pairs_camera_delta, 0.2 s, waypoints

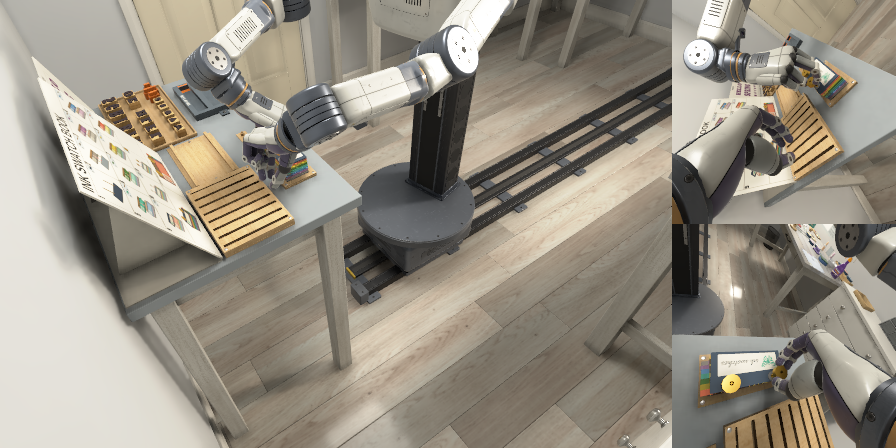R -122 -169 971, 6 69 72, 100 1 -10, 17, tips 15 31 125, 24 62 125, 7 64 125, -10 43 56, -22 42 51. L -121 -85 823, -25 72 64, 54 66 -53, 13, tips 15 -33 125, 24 -60 125, 7 -61 126, -10 -40 66, -21 -39 60. Base. Camera 1467, -6 -69 -72

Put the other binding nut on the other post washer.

R: position x=+0 y=+1 z=+2 rotation rx=+0.7 ry=-0.2 rz=+0.1 grip=-15 thumb thumb_x=+0 thumb_y=+8 thumb_z=-2 index index_x=+0 index_y=-3 index_z=-1 middle middle_x=+0 middle_y=-5 middle_z=-2 ring ring_x=+0 ring_y=+0 ring_z=+0 little little_x=+1 little_y=-1 little_z=+1 | L: position x=+0 y=+0 z=+0 grip=+1 thumb thumb_x=+0 thumb_y=+0 thumb_z=+0 ring ring_x=+0 ring_y=+0 ring_z=+0 little little_x=+0 little_y=+0 little_z=+0 | base forward=+0 left=+0 turn_left=+0.0
